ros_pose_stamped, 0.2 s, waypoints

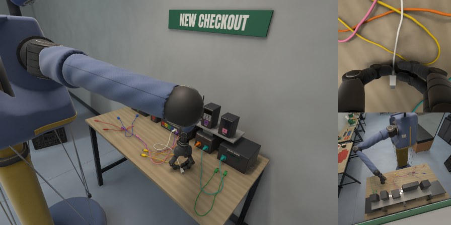R 545 -589 2, 1 0 -100, 85 -52 0, 10, tips 0 -17 159, 15 16 160, -15 16 160. Base. Camera -145 -1050 787, 68 58 -45, 67 -74 6
pose: {position: {x: 0.5455, y: -0.5889, z: 0.0023}, orientation: {x: 0.873, y: 0.488, z: 0.003, w: 0.001}}
gripper: {position: 0.0103}
thumb: {thumb_x: 0.0000, thumb_y: -0.0168, thumb_z: 0.1587}
index: {index_x: 0.0152, index_y: 0.0158, index_z: 0.1603}
middle: {middle_x: -0.0152, middle_y: 0.0164, middle_z: 0.1600}
base: {forward: 0.0000, left: 0.0000, turn_left: 0.000}

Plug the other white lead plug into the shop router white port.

pose: {position: {x: 0.5447, y: -0.5902, z: 0.0015}, orientation: {x: 0.873, y: 0.488, z: 0.002, w: 0.001}}
gripper: {position: 0.0030}
thumb: {thumb_x: 0.0000, thumb_y: -0.0134, thumb_z: 0.1587}
index: {index_x: 0.0152, index_y: 0.0108, index_z: 0.1602}
middle: {middle_x: -0.0152, middle_y: 0.0115, middle_z: 0.1600}
